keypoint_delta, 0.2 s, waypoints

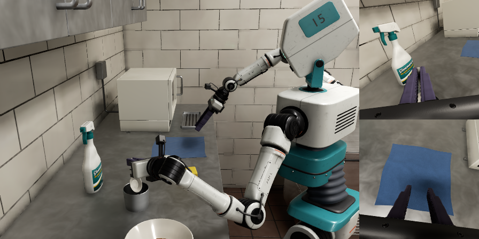R 85 544 1496, -57 82 1, 2 0 100, 39. L -170 492 1006, -56 27 78, 82 8 56, 6. Camera 650, 0 32 95, 100 1 0

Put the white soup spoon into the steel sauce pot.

L500531500495499496505500504
